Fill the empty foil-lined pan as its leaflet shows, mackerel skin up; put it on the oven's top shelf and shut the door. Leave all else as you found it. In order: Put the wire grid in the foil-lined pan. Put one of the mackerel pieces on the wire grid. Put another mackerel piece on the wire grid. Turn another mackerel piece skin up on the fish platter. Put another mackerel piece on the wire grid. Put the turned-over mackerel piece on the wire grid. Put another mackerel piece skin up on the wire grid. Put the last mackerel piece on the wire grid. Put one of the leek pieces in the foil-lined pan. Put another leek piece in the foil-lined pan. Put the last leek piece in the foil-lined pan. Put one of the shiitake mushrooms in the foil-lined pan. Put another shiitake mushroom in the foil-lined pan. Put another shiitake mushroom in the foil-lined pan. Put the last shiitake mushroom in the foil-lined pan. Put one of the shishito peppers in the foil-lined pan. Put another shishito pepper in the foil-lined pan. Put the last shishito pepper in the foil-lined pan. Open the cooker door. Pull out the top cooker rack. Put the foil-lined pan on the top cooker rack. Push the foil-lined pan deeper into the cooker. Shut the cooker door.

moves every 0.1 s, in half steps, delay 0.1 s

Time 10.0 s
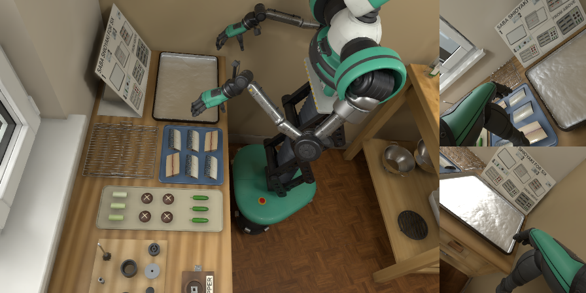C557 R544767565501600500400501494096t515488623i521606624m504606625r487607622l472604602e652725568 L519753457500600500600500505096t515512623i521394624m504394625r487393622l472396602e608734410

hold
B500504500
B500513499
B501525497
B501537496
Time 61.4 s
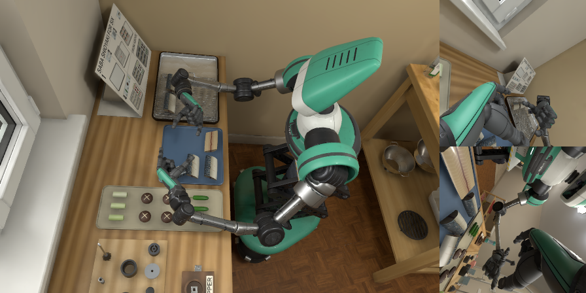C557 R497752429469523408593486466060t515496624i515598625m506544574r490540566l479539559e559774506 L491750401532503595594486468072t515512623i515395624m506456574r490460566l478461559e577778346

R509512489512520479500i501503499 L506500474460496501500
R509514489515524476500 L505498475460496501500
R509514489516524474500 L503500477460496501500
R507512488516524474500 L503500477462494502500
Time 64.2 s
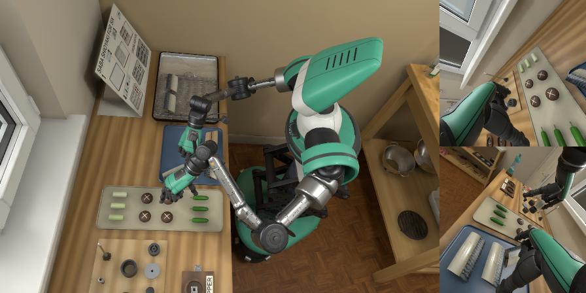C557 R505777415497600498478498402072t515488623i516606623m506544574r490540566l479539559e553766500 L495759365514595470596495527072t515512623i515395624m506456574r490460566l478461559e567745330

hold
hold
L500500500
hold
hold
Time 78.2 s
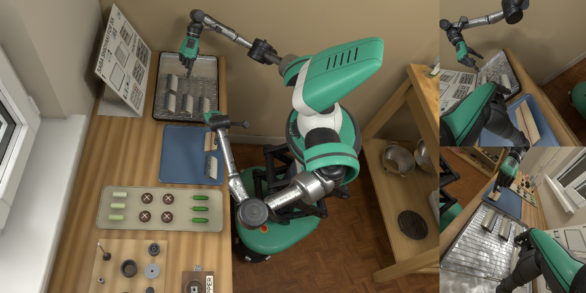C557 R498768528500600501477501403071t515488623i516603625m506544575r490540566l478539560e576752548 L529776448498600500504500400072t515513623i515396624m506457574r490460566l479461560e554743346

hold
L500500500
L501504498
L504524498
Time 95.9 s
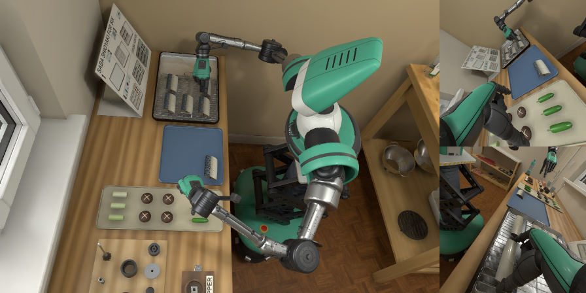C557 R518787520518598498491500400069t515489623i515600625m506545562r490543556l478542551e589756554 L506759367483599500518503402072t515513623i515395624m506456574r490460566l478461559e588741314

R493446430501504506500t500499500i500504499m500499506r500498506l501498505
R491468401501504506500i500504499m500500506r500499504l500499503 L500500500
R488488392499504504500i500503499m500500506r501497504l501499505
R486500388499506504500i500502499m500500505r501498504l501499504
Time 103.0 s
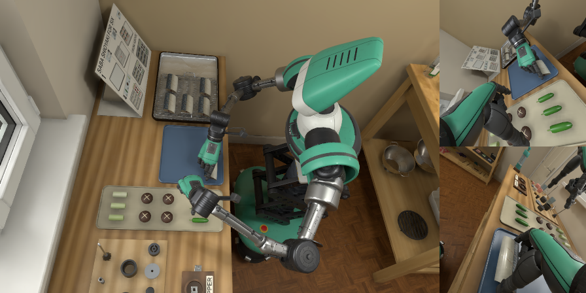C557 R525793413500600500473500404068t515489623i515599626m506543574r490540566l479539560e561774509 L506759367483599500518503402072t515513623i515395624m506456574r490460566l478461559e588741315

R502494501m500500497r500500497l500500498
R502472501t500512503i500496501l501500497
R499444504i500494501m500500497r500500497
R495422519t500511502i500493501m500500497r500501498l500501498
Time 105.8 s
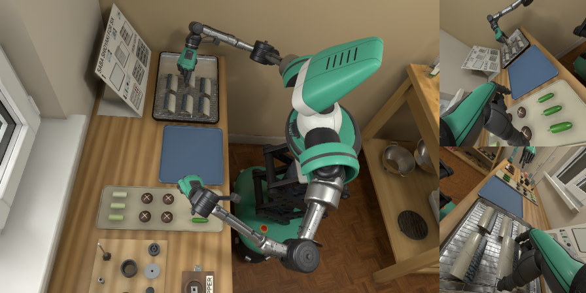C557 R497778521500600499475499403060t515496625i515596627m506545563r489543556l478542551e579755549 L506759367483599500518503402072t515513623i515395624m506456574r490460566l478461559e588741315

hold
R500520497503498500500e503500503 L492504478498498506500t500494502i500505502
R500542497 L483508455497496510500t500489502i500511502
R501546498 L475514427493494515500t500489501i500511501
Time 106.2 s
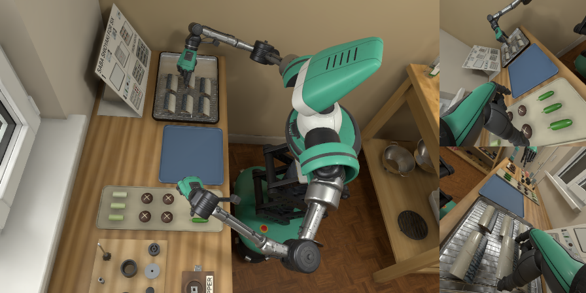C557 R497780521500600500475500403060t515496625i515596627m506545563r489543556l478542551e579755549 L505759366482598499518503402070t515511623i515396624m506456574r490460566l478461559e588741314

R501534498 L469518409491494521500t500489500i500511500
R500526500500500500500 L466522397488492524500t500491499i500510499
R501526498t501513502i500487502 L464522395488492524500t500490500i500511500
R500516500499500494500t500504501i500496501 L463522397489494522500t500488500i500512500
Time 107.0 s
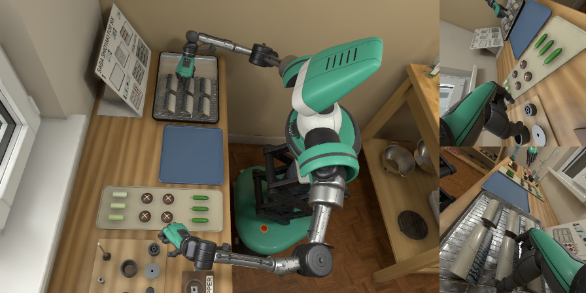C557 R497790521507600499476501403066t515491624i515598626m506545563r489543556l478542551e578758547 L489768325453587484528497404026t515482624i515425625m506456574r490460566l478461559e596739311

R497500500497500487500t500497499i500504499m500499502r500499501l500499501 L465522401489492522500t500499500i500503500m500501500
R499500502497500487500t500497499i500505498m500499505r500500503l500500503 L472520417490494518500t500496500
R500494500497500487500t500497499i500506498m500498507r500498506l500499504 L477514440493496515500t500495500i500504500
R500468500t500499500i500504499m500499507r500499503l501498506 L487506469495498509500t501488498i501512498m500500497r500500497l500500498
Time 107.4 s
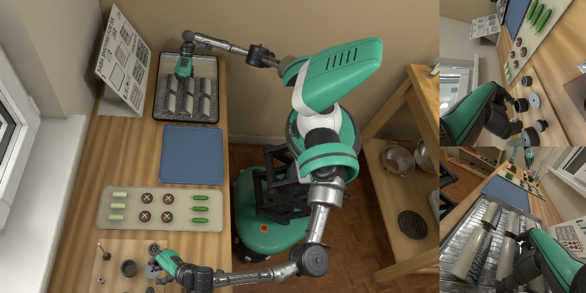C557 R497790521515599497476501403069t515489623i515602625m506544566r490542558l477541552e573757544 L483771307444579477532496405024t515481624i515428625m507457574r490460566l478461559e595742312

R499438494m500500505r501497504l501498504 L496502489t500499500i500501500m500499500r501500500l501500500
R502416478503496505500m500500503r500499505l501500502 Li500494501r500500501
R503406456505492512500m500500502l501500502 Ll500500501
R506410433509488518500r500500502
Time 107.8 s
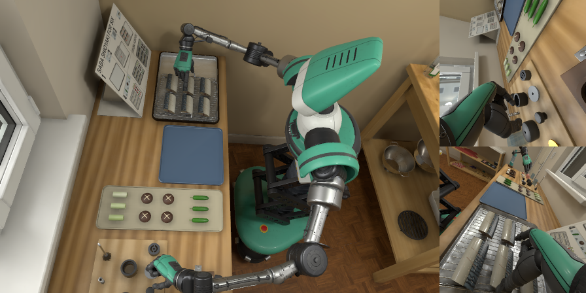C557 R497777518515599498477501403072t515488623i515605624m506543573r490540565l478540558e571754544 L481772303441577475533495406020t515477624i516429626m507456574r490460566l479461559e594743312

R506418417509484520500r500500501
R507424413511484522500
R506424411511484522500
R507424413511484522500e467470480
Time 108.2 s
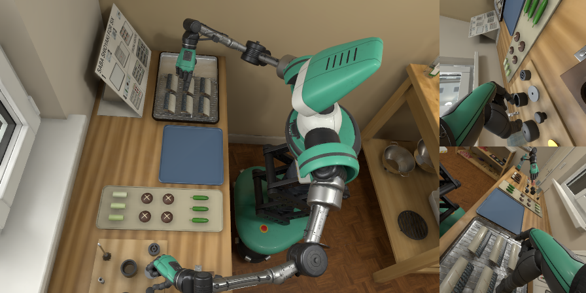C557 R497760502501600506487506401072t515488623i515605624m506543574r490540566l479540559e567751542 L481772303441577475533495406022t515478624i516427626m507456574r490460566l478461559e594743312

R506424411511484522500e467458483
R507424413511484522500e465458476
R507424413511484522500e460462464
R507424413509484523500e459454461
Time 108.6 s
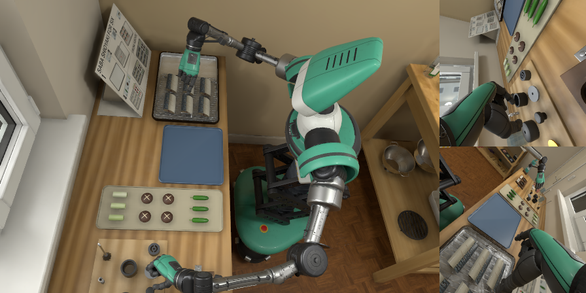C557 R498745484484598514497513401072t515488623i515605624m506543574r490540566l479540559e560744538 L481772303441577475533495406022t515478624i516427626m507456574r490460566l478461559e594743312

R506426411509484523500e464444465
R506426414509484523500e463442457
R506424414511484522500
R507424413511484522500
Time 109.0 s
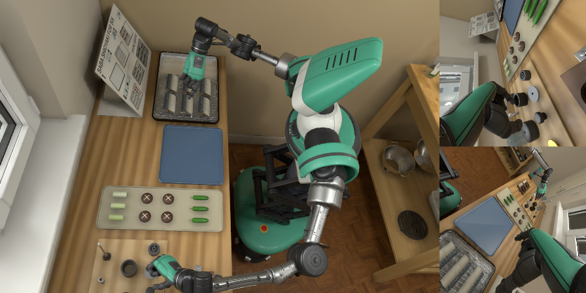C557 R498730467467593518505521402072t515488623i515605624m506543574r490540566l479540559e552734529 L481772303441577475533495406022t515478624i516427626m507456574r490460566l478461559e594743312

R507426413511484522500e475430446
R506428414509484523500e484424450
R506426414511484525500
R506426414511484525500
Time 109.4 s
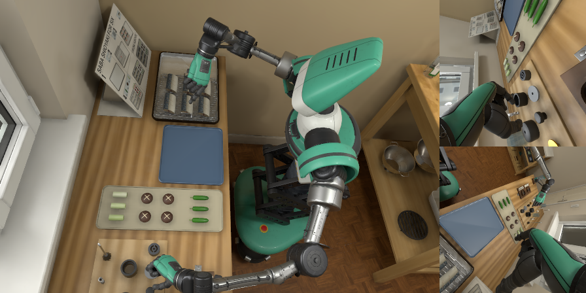C557 R498714449451585521512530405072t515488623i515605624m506543574r490540566l479540559e547720518 L481772303441577475533495406022t515478624i516427626m507456574r490460566l478461559e594743312

R506426414511484522500
R506428417511484522500
R507432420511484522500e509434435 Le500502500
R505446437506488518500e517436457
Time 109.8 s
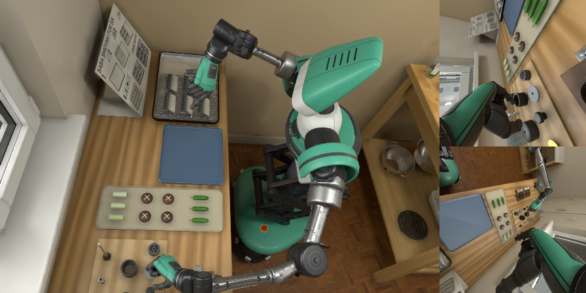C557 R499701434439576521517539409072t515488623i515605624m506543574r490540566l479540559e545707502 L481772303441577475533495406022t515478624i516427626m507456574r490460566l478461559e594743312

R505462460503492513500e516454477
R501480483502496507500e510476490
Re504492498
hold
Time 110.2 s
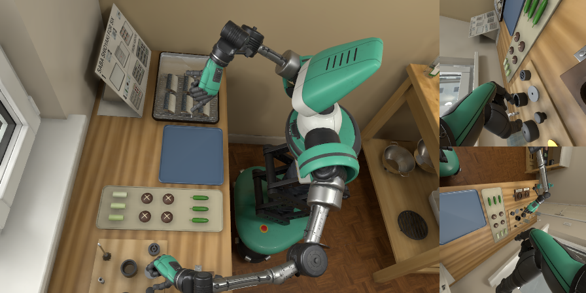C557 R499692424430569520518544412072t515488623i515605624m506543574r490540566l479540559e548697495 L481772303441577475533495406022t515478624i516427626m507456574r490460566l478461559e594743312

hold
hold
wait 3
B501497498
B505488490
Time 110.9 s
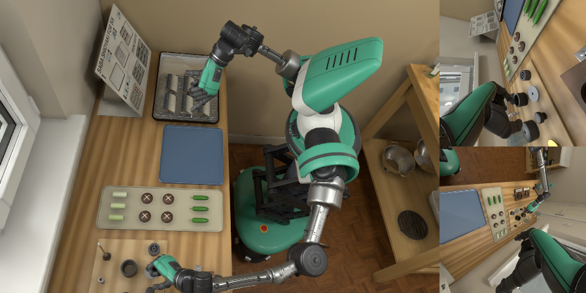C557 R499692424430569520518544412072t515488623i515605624m506543574r490540566l479540559e548697496 L481772303441577475533495406022t515478624i516427626m507456574r490460566l478461559e594743312

R500500503 B511474479
B516460468
B519450460
B521444455
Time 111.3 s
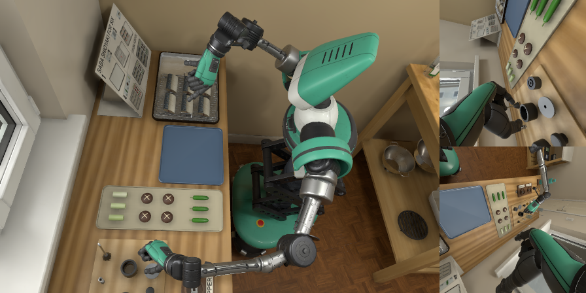C557 R495692439431568524514545412072t515488623i515605624m506543574r490540566l479540559e547697509 L470772319439577479528496404022t515478624i516427626m507456574r490460566l478461559e584743324

B521444455
B519449459
B516458466
B512471476
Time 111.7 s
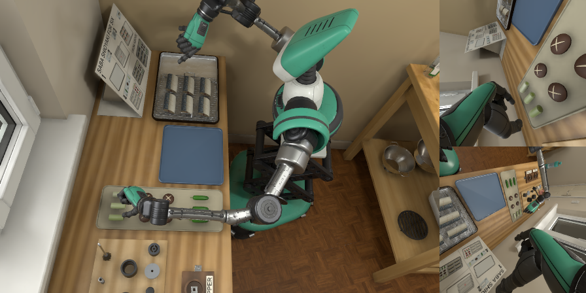C557 R488693480435569532503544410072t515488623i515605624m506543574r490540566l479540559e549697541 L448772364437577486516495401022t515478624i516427626m507456574r490460566l478461559e562743353

B506486488
hold
hold
hold
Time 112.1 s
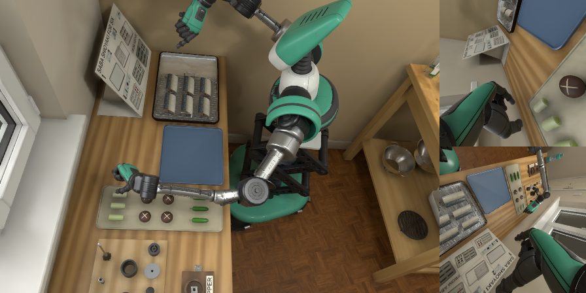C557 R486693494436569534499544410072t515488623i515605624m506543574r490540566l479540559e550697552 L442772380437577488512495401022t515478624i516427626m507456574r490460566l478461559e555743363

hold
hold
hold
hold
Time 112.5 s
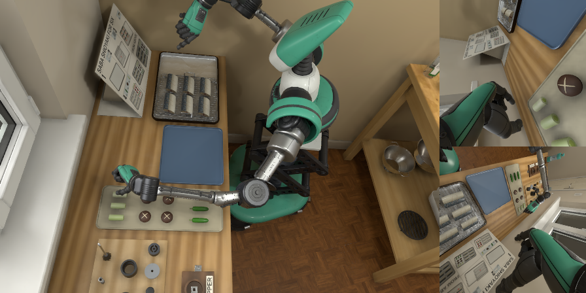C557 R487692494436569535499544410072t515488623i515605624m506543574r490540566l479540559e550697552 L442772379437577489512495401022t515478624i516427626m507456574r490460566l478461559e555743363

hold
hold
hold
hold
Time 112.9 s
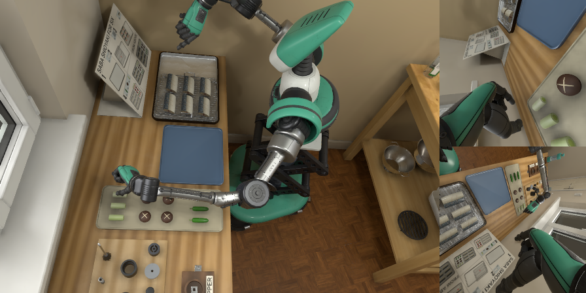C557 R487692493436569535499544410072t515488623i515605624m506543574r490540566l479540559e550697552 L442772379437577489512495401022t515478624i516427626m507456574r490460566l478461559e555743363

hold
L499530502500508500500
L496560505500516500500
L496580505500518500500
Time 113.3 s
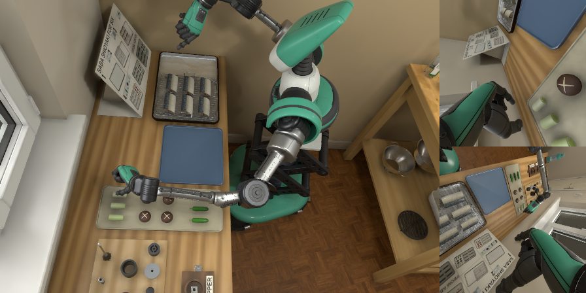C557 R487692493436569535499544410072t515488623i515605624m506543574r490540566l479540559e550697552 L442774379436576490510495401022t515478624i516427626m507456574r490460566l478461559e554743364

L495576503499516502500
L499564502
L500544500
L501522498
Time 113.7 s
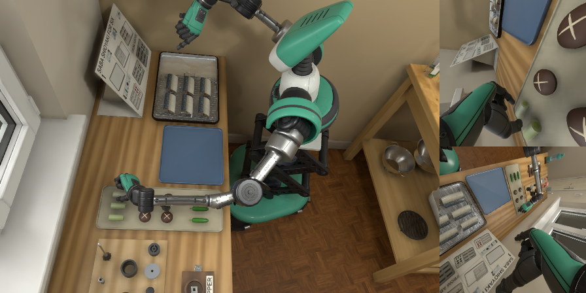C557 R487692493436569535499544410072t515488623i515605624m506543574r490540566l479540559e550697552 L441789380435576497499495400022t515478624i516427626m507456574r490460566l478461559e551749368

hold
hold
Lt500497500i499504499
Lt500491500i500510499
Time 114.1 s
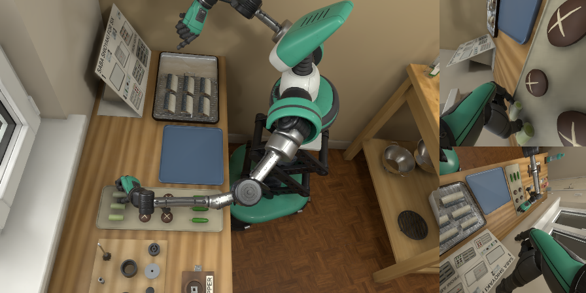C557 R487692493436569535499544410072t515488623i515605624m506543574r490540566l479540559e550697552 L441792380435576496500495400022t515478624i516427626m507456574r490460566l478461559e551750368

Lt500488500i500513500
Lt500489500i501511500
Lt500498499i500501499
Lt501495498i501505498m500500498r500500498l501500499
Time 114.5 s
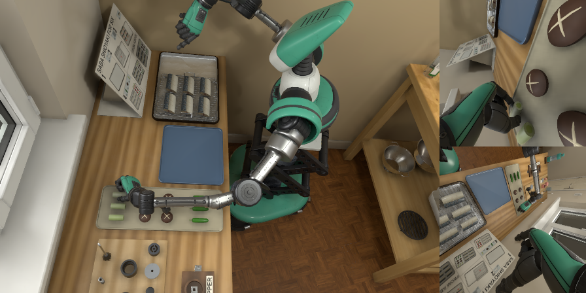C557 R487692493436569535499544410072t515488623i515605624m506543574r490540566l479540559e550697552 L441792380435576496500495400008t515470625i515437626m507456574r490460566l478461559e551750368

L500496500t501491497i501508497m500500497r500500497l501500497
L502470501m500500497r500500497
L502438507t501491497i501510497m500500497r500500497l501500497
L506418528t501491498m500500497r500500497
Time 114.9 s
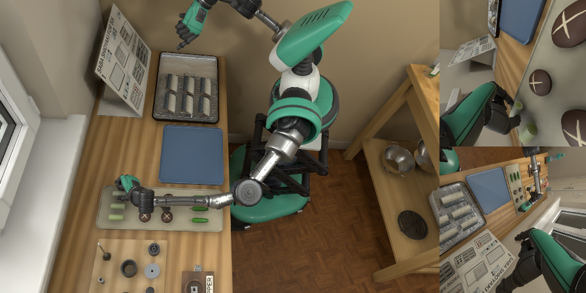C557 R487692493436569535499544410072t515488623i515605624m506543574r490540566l479540559e550697552 L441788380435576496500495400008t515469624i515437625m507456571r490460563l479461557e551750368

L509420554501500498500m500500497r500500497l500500498
L512446585m500500497r500500497l500500498e510482488
L516476604503502500500e510490490
L518494613m500500497r500499498l500499498
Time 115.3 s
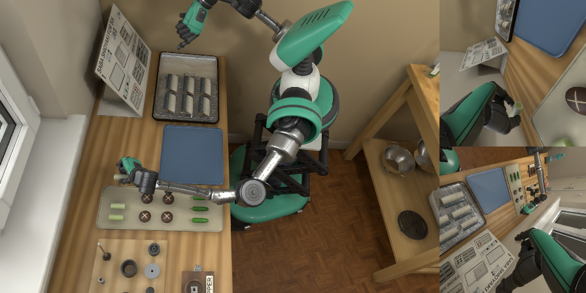C557 R487692493436569535499544410072t515488623i515605624m506543574r490540566l479540559e550697552 L443775390436576496500495400008t515469624i515438625m507456568r490460560l479460554e553746365

L517498615503500500500
L518500616504500501500m500500497r500499498l500499498
L518500616
L518500616503502500500
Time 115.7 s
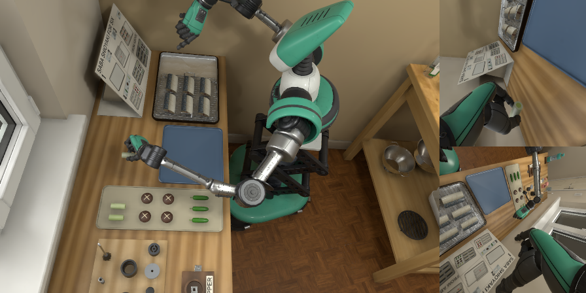C557 R487692493436569535499544410072t515488623i515605624m506543574r490540566l479540559e550697552 L447775416436576498500497400008t515469624i515438625m507456564r490459557l478459552e553746365

L518498616503500500500m500499499r500498499l500499499
L520500617503500500500e471512525
L518498616
L520498615503502500500
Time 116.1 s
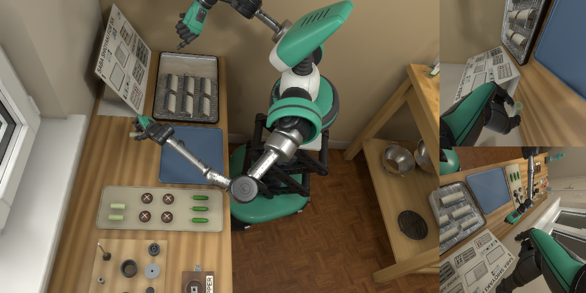C557 R487692493436569535499544410072t515488623i515605624m506543574r490540566l479540559e550697552 L451775439436577498500498400008t515469624i515438625m507455563r490458556l478458551e549750370

L520500615
L520500615504500501500
L518500616504500501500
L520498617
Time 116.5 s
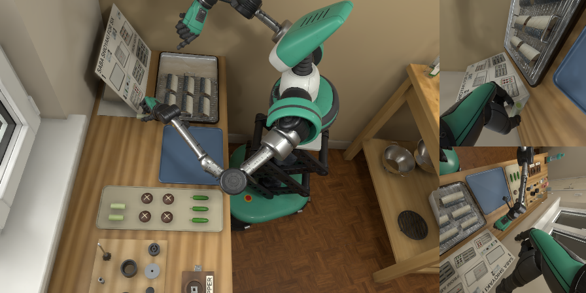C557 R487692493436569535499544410072t515488623i515605624m506543574r490540566l479540559e550697552 L454775460436577500500500400008t515469624i515438625m507455563r490457556l478458551e541754379

L520498615
L520500615503500500500
L520500615
L520498615
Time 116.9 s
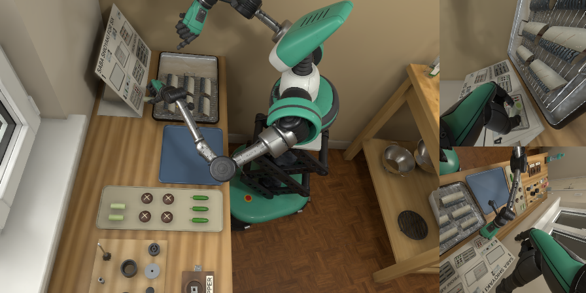C557 R487692493436569535499544410072t515488623i515605624m506543574r490540566l479540559e550697552 L458775486436577501500502400008t515469624i515438625m507455563r490457556l478458551e533757393

L520498615502500501500
L520500615503500503500e478500583
L521500616504502501500
L520498615
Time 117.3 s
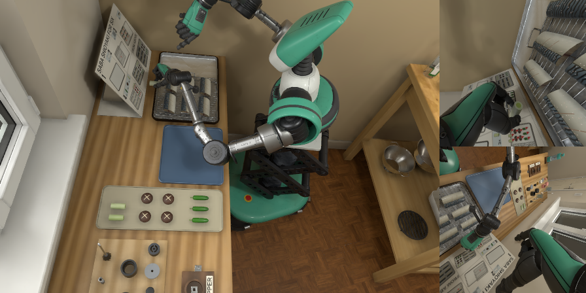C557 R487692493436569535499544410072t515488623i515605624m506543574r490540566l479540559e550697552 L462775507436577502500502400008t515469624i515438625m507455563r490457556l478458551e528759410

L520500615503500500500
L520500615
L520500615
L520498615503500503500
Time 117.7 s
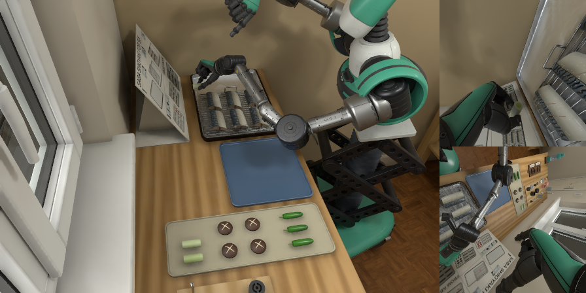C544 R508618508432569525512544411072t515488623i515605624m506543574r490540566l479540559e562623575 L482701542436577494514504401008t515469624i515438625m507455563r490457556l478458551e555683451

L503500616504502502500e496466596
L503500616e497446592
L502502609504500502500e503434592
L500522584e508450574
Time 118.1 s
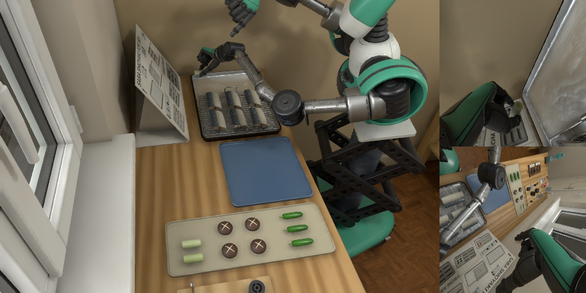C544 R508618508432569525512544411072t515488623i515605624m506543574r490540566l479540559e562623575 L482701569436577495514505401008t515469624i515438625m507455563r490457556l478458551e554676471

L500540551e512472549
L499536520e506492522
L497512506
hold
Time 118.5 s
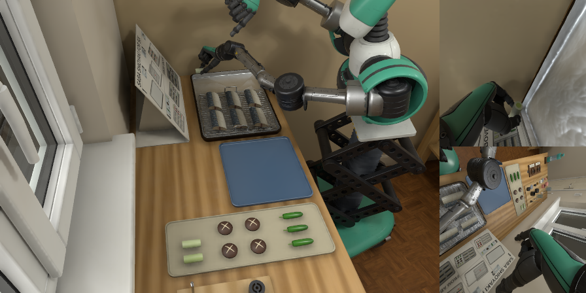C544 R508618508432569525512544411072t515488623i515605624m506543574r490540566l479540559e562623575 L482707579436576496514507401008t515469624i515438625m507455563r490457556l478458551e556669483

hold
hold
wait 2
L501500499
hold
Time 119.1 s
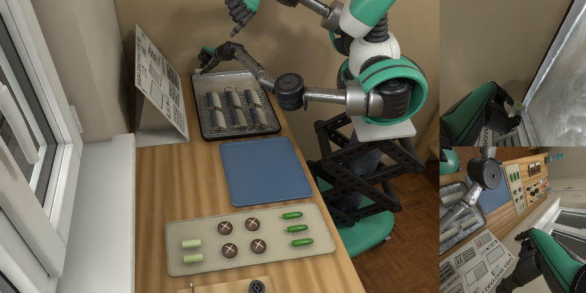C544 R508618508432569525512544411072t515488623i515605624m506543574r490540566l479540559e562623575 L482707579436577496514507401008t515469624i515438625m507455563r490457556l478458551e556669483

hold
L496518498e501500501
L492536497e503502503
L492538497501500501500e503506503
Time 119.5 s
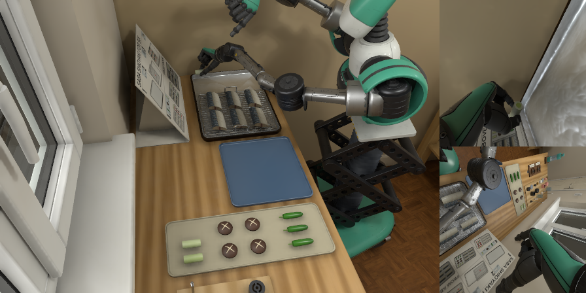C544 R508618508432569525512544411072t515488623i515605624m506543574r490540566l479540559e562623575 L482710578436577496514507401008t515469624i515438625m507455563r490457556l478458551e556669483

L496530498
L499526499
L501526499t501493498i501507498
L501516499t500498499i500502499
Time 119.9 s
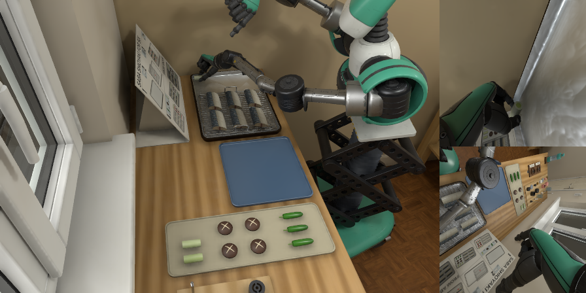C544 R508618508432569525512544411072t515488623i515605624m506543574r490540566l479540559e562623575 L481716578435576497514508401008t515469624i515438625m507455563r490457556l478458551e557671484

Lt500501500i500499500
Lt500501500i500499500
Lt500502500i500498500
L500500500t500502500i500498500
Lt500503500i500497500
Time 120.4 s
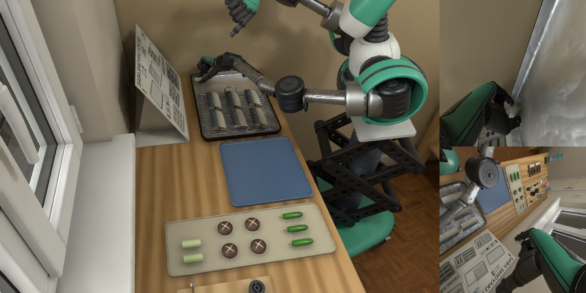C544 R508618508432569525512544411072t515488623i515605624m506543574r490540566l479540559e562623575 L481718578435576497514507401011t515471624i515435625m507455563r490457556l478458551e557672484

hold
Li500497500
Li500497500
L501494501i500496500
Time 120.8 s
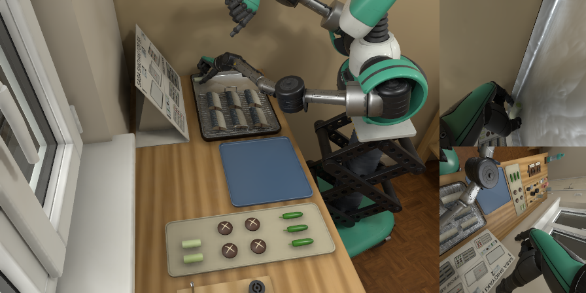C544 R508618508432569525512544411072t515488623i515605624m506543574r490540566l479540559e562623575 L481718578435576497514508401015t515474624i515435625m507455563r490457556l478458551e557672484

L501468501
L500438497t500503500i499494501m500501502r500501502l500501501
L500418476t501505500m500502506r500501504l500501503e475450461
L500416449t500504500i500498500m500502507l501502506e468448432
